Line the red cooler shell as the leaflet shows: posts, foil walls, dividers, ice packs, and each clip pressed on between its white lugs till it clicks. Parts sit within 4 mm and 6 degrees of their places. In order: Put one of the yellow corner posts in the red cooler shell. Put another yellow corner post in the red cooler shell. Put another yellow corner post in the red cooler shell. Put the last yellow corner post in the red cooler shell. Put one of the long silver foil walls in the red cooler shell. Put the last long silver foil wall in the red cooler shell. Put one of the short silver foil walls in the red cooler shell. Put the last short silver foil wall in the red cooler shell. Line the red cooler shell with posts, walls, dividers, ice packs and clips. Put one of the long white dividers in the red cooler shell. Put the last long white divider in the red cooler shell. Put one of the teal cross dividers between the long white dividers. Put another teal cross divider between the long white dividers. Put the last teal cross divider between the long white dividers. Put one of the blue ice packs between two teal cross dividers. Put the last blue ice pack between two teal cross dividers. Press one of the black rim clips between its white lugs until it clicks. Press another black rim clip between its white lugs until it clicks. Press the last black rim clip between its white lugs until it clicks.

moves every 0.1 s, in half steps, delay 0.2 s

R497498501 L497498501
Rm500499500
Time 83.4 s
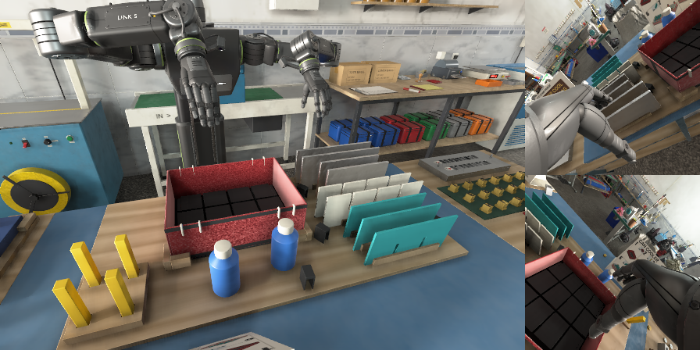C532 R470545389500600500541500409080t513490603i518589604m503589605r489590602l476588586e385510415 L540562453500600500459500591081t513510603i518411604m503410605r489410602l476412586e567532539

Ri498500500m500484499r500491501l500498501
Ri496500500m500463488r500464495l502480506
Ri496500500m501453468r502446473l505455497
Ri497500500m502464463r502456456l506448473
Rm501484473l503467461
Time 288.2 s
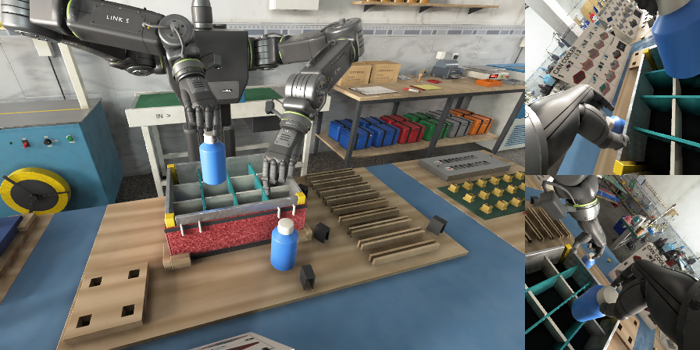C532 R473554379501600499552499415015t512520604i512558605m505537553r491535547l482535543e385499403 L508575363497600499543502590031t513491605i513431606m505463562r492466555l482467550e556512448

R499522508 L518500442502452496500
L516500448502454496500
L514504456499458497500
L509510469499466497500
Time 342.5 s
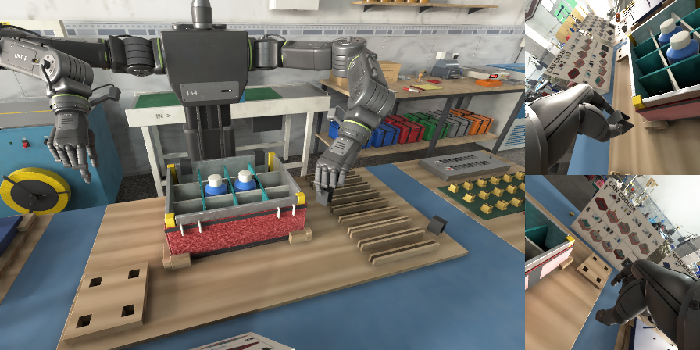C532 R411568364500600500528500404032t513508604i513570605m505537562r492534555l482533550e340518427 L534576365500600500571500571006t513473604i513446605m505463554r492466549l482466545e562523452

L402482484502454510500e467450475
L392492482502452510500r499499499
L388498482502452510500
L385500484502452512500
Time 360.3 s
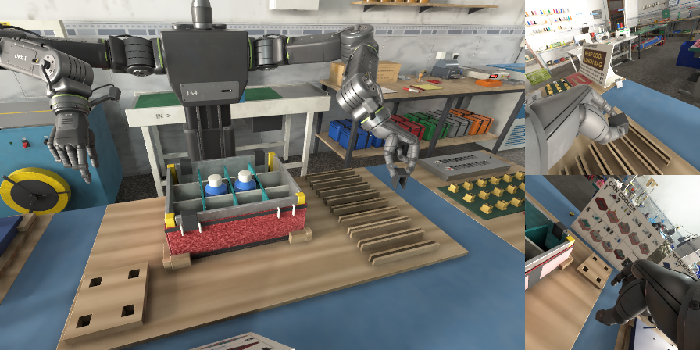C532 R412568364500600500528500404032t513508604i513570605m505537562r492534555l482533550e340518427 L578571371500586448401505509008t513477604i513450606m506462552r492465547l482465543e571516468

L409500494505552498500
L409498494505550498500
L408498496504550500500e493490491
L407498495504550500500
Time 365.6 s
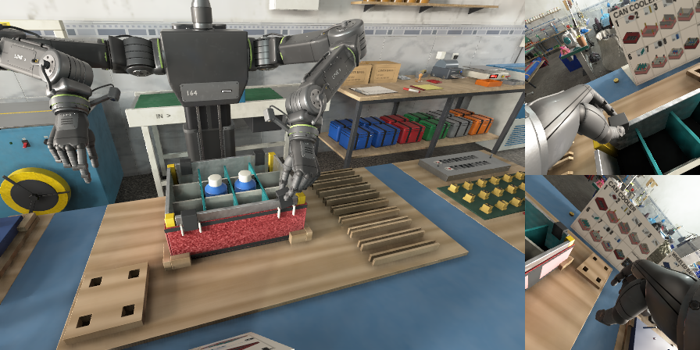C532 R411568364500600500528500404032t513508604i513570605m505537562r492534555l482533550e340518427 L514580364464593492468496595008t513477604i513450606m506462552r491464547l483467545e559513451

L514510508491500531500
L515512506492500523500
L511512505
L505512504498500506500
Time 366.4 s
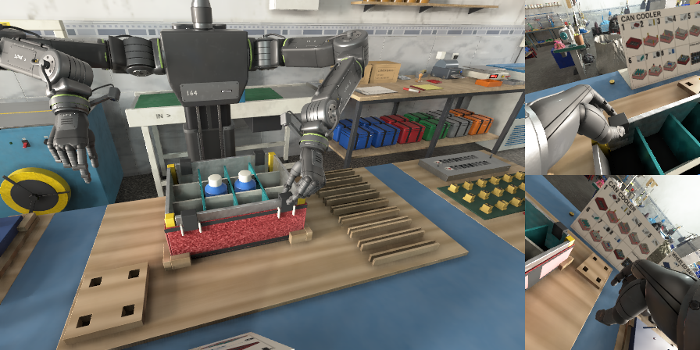C532 R411568364500600500528500404032t513508604i513570605m505537562r492534555l482533550e340518427 L516584364447584487469495595008t513477604i513450606m506462552r491464547l483467545e564520455

L500514504
L501516503
L501498503
hold
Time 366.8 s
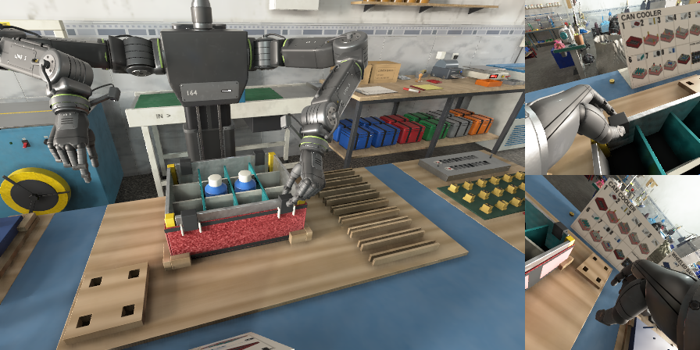C532 R411568365500600500528499404032t513508604i513570605m505537562r492534555l482533550e340518427 L516585364447584487469495595008t513477604i513450606m506462552r491464547l483467545e564521455

hold
hold
hold
hold
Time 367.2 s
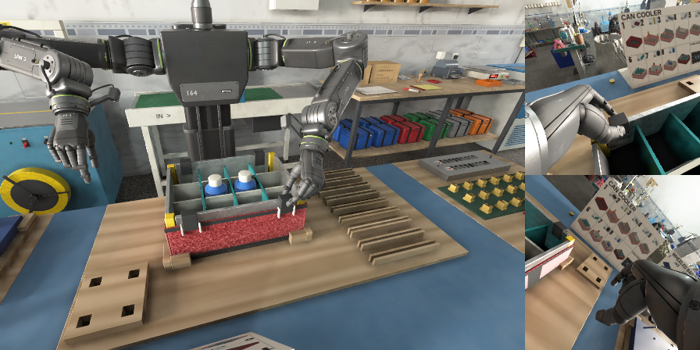C532 R411568364500600500528500404032t513508604i513570605m505537562r492534555l482533550e340518427 L516585364447584487469495595008t513477604i513450606m506462552r491464547l483467545e564521455

hold
L501498503
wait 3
L501500503
hold
hold
Lt500490498i501509497
Lt499500500i500501500
Lt500501500i500499500
Lt500501500i500498500
Lt500502500i500498500
L498500504t500502500i500497500
Lt500508499i500490499m500501504r500500502l500500501
Lt500507500i500490500r500501503
Lt500504500m500500506r500503504l500499503
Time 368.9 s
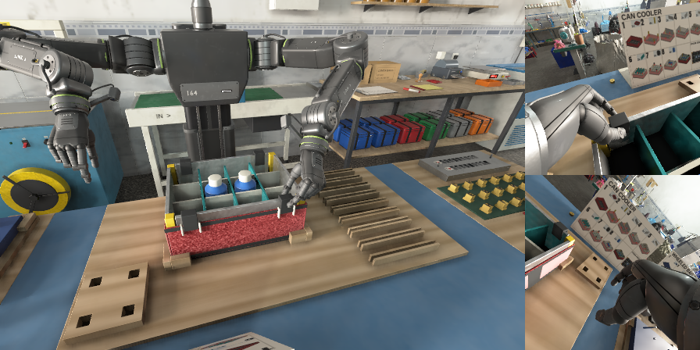C532 R411568364500600500528500404032t513508604i513570605m505537562r492534555l482533550e340518427 L516585364447584487469495595013t513480605i513446606m506462552r491464547l483467545e564521455

Lm500500505r500501505l500500503
L501500503t500499500i499499500m500500505l500500503
Lr500500503
Lm500500502r500500502
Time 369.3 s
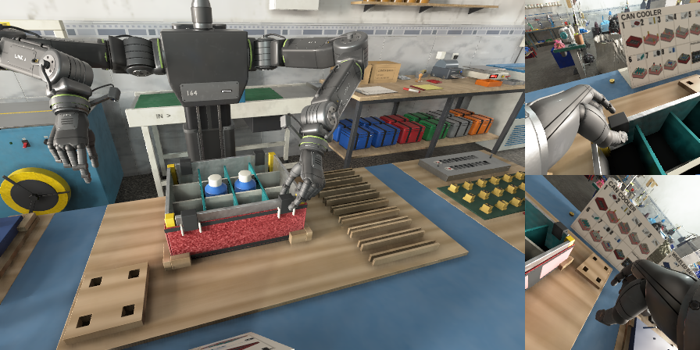C532 R411568364500600500528500404032t513508604i513570605m505537562r492534555l482533550e340518427 L516585364447584487469495595023t513486605i513437606m506463559r491466552l482467548e564521455

hold
Lr500500501
hold
L499490502
L499474502
L504454506
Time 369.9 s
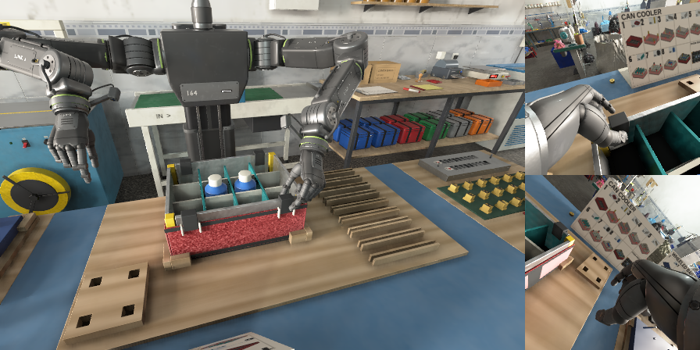C532 R411568364500600500528500404032t513508604i513570605m505537562r492534555l482533550e340518427 L516585364447584487469495595023t513485605i512436606m506463562r491466555l482467550e564521455

L509438515
L521438528501500494500
L535448545503502484500e518458538
L551462563505504472500e526462552
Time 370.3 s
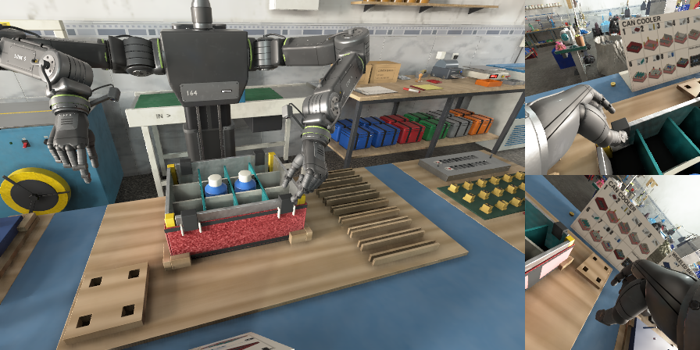C532 R411568364500600500528500404032t513508604i513570605m505537562r492534555l482533550e340518427 L516578365447584487469495595023t513485605i512436606m506463562r491466555l482467550e565518457

L566474580508504466500e531464565
L575480593509504463500e534472578
L581484600510504461500e537490586
L584486603511504459500e538506590
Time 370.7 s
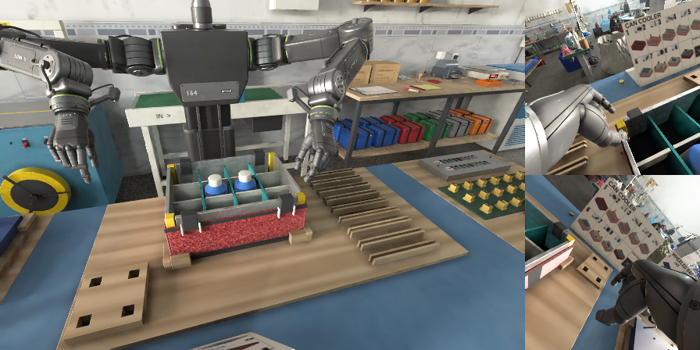C532 R411568364501600500528500404032t513508604i513570605m505537562r492534555l482533550e340518427 L525572375460591490469497595023t513485605i512436606m506463562r491466555l482467550e569512465

L584486603509504458500
L580486597510504461500
L573488590509502463500
L560492573509502469500
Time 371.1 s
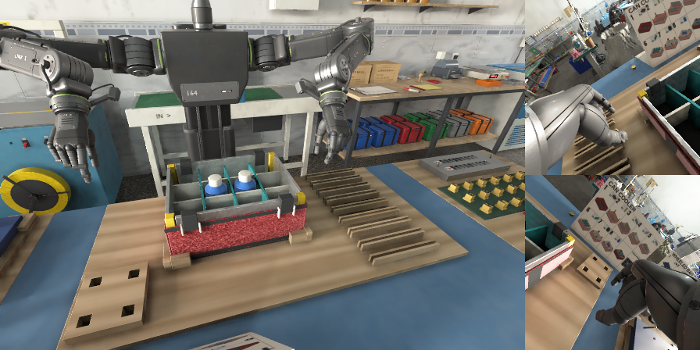C532 R412568364500600500528500404032t513508604i513570605m505537562r492534555l482533550e340518427 L539570392481598495471499596023t513485605i512436606m506463562r491466555l482467550e575512481

L545494556506502476500e510520548
L530496537504502485500e508520532
hold
L507498509
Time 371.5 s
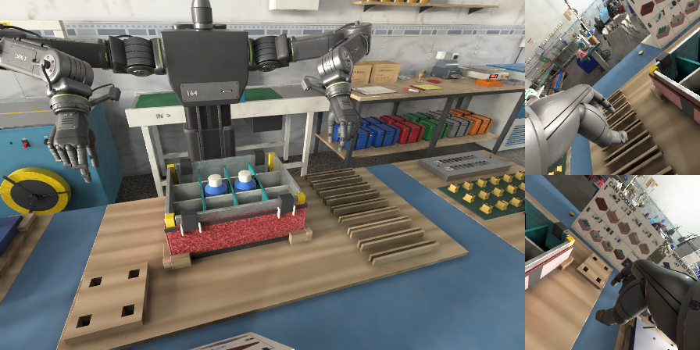C532 R412568365500600500528500404032t513508604i513570605m505537562r492534555l482533550e340518427 L549569404497600499472500596023t513485605i512436606m506463562r491466555l482467550e578514493

hold
hold
hold
hold
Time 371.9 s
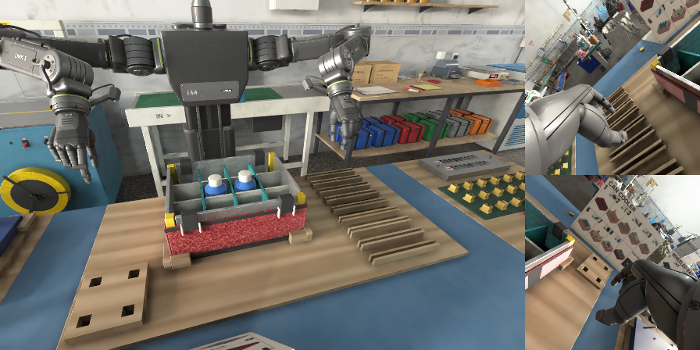C532 R412568364500600500528500404032t513508604i513570605m505537562r492534555l482533550e340518427 L551568405500600500472500596023t513485605i512436606m506463562r491466555l482467550e579516495

hold
hold
hold
hold
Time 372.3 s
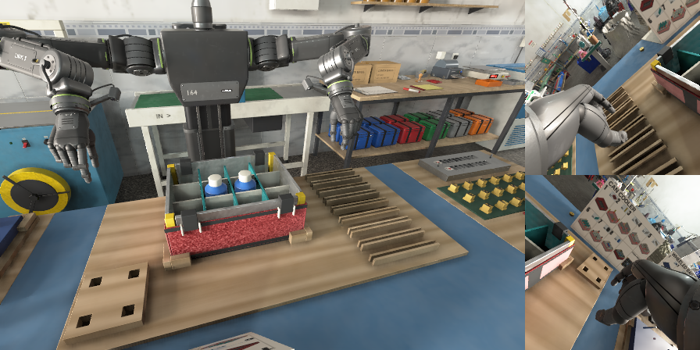C532 R412568364500600500528500404032t513508604i513570605m505537562r492534555l482533550e340518427 L551568405500600500472500596023t513485605i512436606m506463562r491466555l482467550e579516495

hold
hold
hold
hold
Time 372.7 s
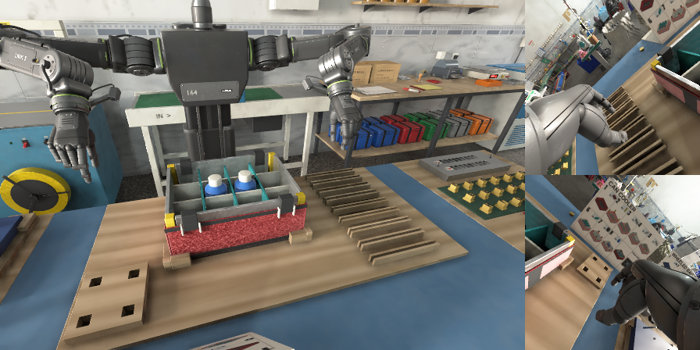C532 R412568364500600500528500404032t513508604i513570605m505537562r492534555l482533550e340518427 L551568405500600500472500596023t513485605i512436606m506463562r491466555l482467550e579516495

done
